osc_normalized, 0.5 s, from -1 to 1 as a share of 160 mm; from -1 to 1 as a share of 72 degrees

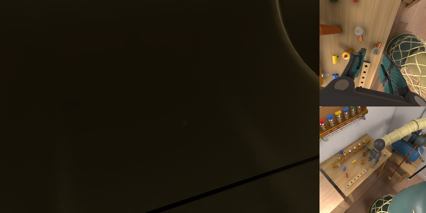R 541 20 881, -2 11 -99, -97 -24 -1, 46. Camera 283 -379 1131, 68 61 -40, 70 -71 9

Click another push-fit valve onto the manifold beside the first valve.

[-0.035, -0.055, -0.105, 0.010, 0.004, -0.080, 0.18]
